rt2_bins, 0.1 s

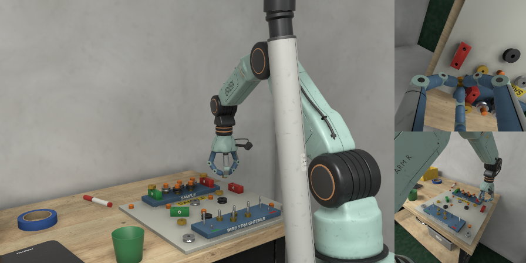R 545 -121 65, 0 0 -100, 3 100 0, 12, tips 0 -14 133, 12 7 132, -12 7 132. Base. Camera -599 803 509, 80 -57 -19, -58 -81 -2

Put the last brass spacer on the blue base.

0 113 135 131 128 128 138 255 128 129 127 127 127 127 130 128 127 128 128 128
